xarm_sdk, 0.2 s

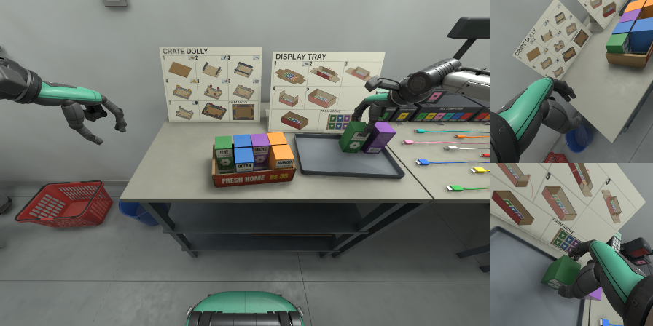R 635 -401 107, -1 1 -100, 99 -12 -1, 68, tips 15 5 125, 24 88 126, 7 88 126, -10 40 66, -22 39 59. L 488 341 187, 0 0 -100, -90 44 0, 42, tips 15 -19 124, 24 -75 125, 7 -75 125, -10 -40 66, -21 -39 59. Base. Head 0 38. Camera 158 0 437, 67 0 -74, 0 -100 0
right.set_servo_cartesian([635.1, -400.9, 106.7, -179.4, -0.2, 83.1])
right.set_gripper_position(599)
right.move_thumb(15.0, 5.5, 124.7)
right.move_index(23.9, 88.4, 125.5)
right.move_middle(6.6, 87.8, 125.6)
right.move_ring(-10.1, 40.1, 65.7)
right.move_little(-21.7, 39.1, 59.2)
left.set_servo_cartesian([487.9, 340.9, 186.9, 180.0, -0.1, -116.0])
left.set_gripper_position(370)
left.move_thumb(14.9, -18.5, 124.2)
left.move_index(23.9, -75.2, 125.2)
left.move_middle(6.5, -75.3, 125.2)
left.move_ring(-10.0, -40.0, 66.3)
left.move_little(-21.4, -39.3, 59.4)
base.move(0.0, 0.0, 0.0)
head.move(0.1, 38.0)

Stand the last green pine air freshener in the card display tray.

right.set_servo_cartesian([635.1, -401.7, 105.9, -179.5, -0.2, 83.1])
right.set_gripper_position(598)
right.move_thumb(15.0, 6.3, 124.7)
right.move_index(23.9, 87.5, 125.5)
right.move_middle(6.6, 86.4, 125.6)
right.move_little(-20.8, 38.7, 58.6)
left.set_servo_cartesian([487.7, 341.2, 186.9, 180.0, -0.2, -116.0])
left.move_thumb(15.0, -18.4, 124.2)
left.move_index(23.8, -75.4, 125.2)
left.move_middle(6.5, -75.4, 125.2)
left.move_ring(-10.1, -39.8, 65.7)
left.move_little(-20.8, -38.9, 59.0)
